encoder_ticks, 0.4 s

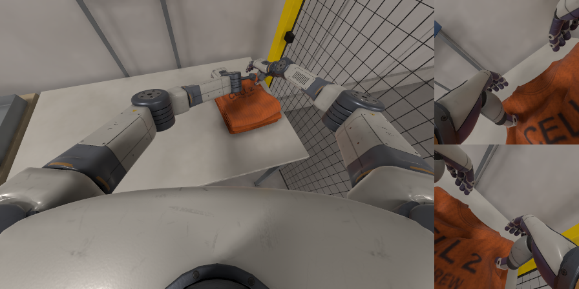R joints 68 25 -81 42 110 -21 -39, 803 -190 923, 31 17 -93, 81 46 36, 70, tips 15 5 123, 21 89 126, 4 89 125, -12 90 122, -27 90 109. L joints 68 -5 -88 45 11 -67 90, 750 -23 921, 34 12 -93, -89 -28 -36, 72, tips 15 -2 123, 21 -89 125, 4 -89 125, -13 -90 122, -27 -91 108. Torso joints 770. Base. Head 0 63. Camera 113 0 1461, 45 0 -89, 0 -100 0
2821,2337,1131,2522,3296,1810,1610,70,15,5,123,21,89,126,4,89,125,-12,90,122,-27,90,109,2818,1988,1044,2563,2174,1289,3075,72,15,-2,123,21,-89,125,4,-89,125,-13,-90,122,-27,-91,108,770,0,0,2048,2049,2765

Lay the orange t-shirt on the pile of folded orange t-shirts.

2825,2335,1130,2521,3294,1809,1614,68,16,6,123,21,89,126,4,89,125,-12,90,122,-27,91,108,2821,1990,1046,2566,2175,1288,3072,68,15,-6,124,21,-89,125,4,-89,125,-13,-90,122,-27,-91,109,770,0,0,2048,2048,2764
